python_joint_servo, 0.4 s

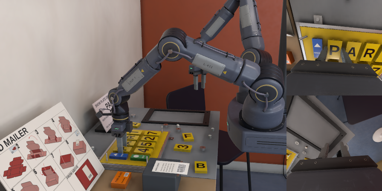R joints 37 12 12 124 -33 40 -135, 320 -360 958, 0 0 -100, -71 -70 0, 37. L joints -3 66 -4 68 -22 49 17, 592 163 831, 0 0 -100, 0 -100 0, 43. Torso joints 574. Base. Camera 203 1341 1413, 23 -93 -28, -97 -23 -4
right.servo_j([0.649, 0.217, 0.209, 2.159, -0.582, 0.695, -2.358])
right.gripper.move(0.037)
left.servo_j([-0.060, 1.151, -0.073, 1.192, -0.380, 0.850, 0.289])
left.gripper.move(0.043)
torso.move(0.574)
base.move(0.000, 0.000, 0.000)

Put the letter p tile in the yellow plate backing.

right.servo_j([0.645, 0.221, 0.211, 2.152, -0.582, 0.702, -2.355])
left.servo_j([-0.048, 1.190, -0.075, 1.171, -0.381, 0.831, 0.285])
left.gripper.move(0.033)
torso.move(0.573)
